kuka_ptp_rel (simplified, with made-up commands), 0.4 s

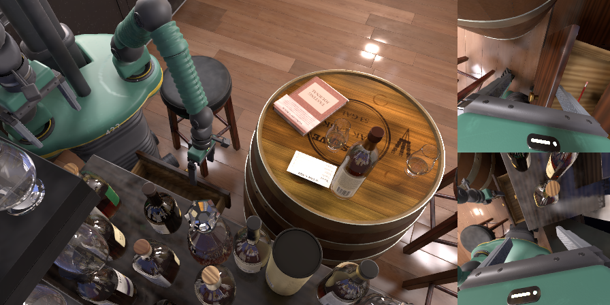R joints -6 -3 8 79 1 105 -4, 359 -122 547, 0 0 -100, 31 -95 -1, 110. L joints 10 36 8 117 14 24 7, 464 166 98, 7 -18 -98, 39 -90 19, 110. Torso joints 491. Base. Camera 979 -85 1172, -41 30 -86, 64 77 -4

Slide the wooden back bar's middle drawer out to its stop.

R: PTP_REL {A1 0.06, A2 0.03, A3 -0.08, A4 0.00, A5 0.03, A6 -0.02, A7 -0.14}
L: PTP_REL {A1 12.92, A2 -1.59, A3 1.53, A4 3.93, A5 -0.55, A6 -0.26, A7 -11.07}
SET_base({forward 0.0, left 0.3, turn_left 0.01})
